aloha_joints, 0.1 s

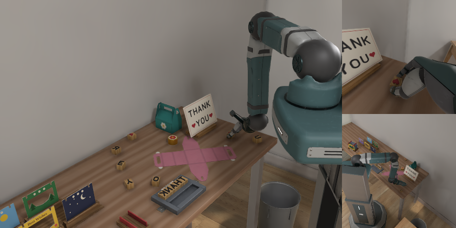R joints 75 81 107 -61 54, 225 -480 22, 58 -28 -77, -43 -90 0, 15, tips 15 26 124, 15 69 126, 6 44 69. Torso joints 829. Base. Camera 347 900 811, 9 -89 -45, -100 -9 -3
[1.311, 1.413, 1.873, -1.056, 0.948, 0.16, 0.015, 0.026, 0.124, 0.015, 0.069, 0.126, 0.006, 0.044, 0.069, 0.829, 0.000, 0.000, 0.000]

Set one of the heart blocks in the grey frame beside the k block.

[1.312, 1.456, 1.859, -1.140, 1.027, 0.01, 0.015, 0.030, 0.123, 0.016, 0.065, 0.124, 0.006, 0.044, 0.069, 0.829, 0.000, 0.000, 0.000]
